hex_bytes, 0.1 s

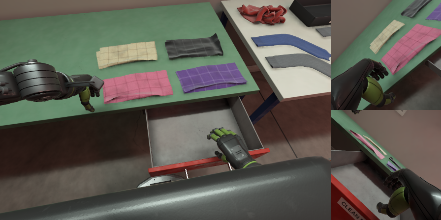R 178 568 180, -16 90 41, -36 -44 83, 47, tips 15 16 124, 21 78 125, 4 78 126, -12 79 121, -27 81 109. L -242 450 295, -1 100 -8, 5 -8 -100, 48, tips 15 -15 124, 21 -78 125, 4 -78 125, -13 -79 122, -27 -81 109. Base. Head -10 60. Camera 1393, 0 87 50, 100 0 0

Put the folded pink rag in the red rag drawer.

7AF90382986982A78D80A8008008008008008008008008008008008008008008008187DA7E180C7F48897F9800800800800800800800800800800800800800800800800800800800800
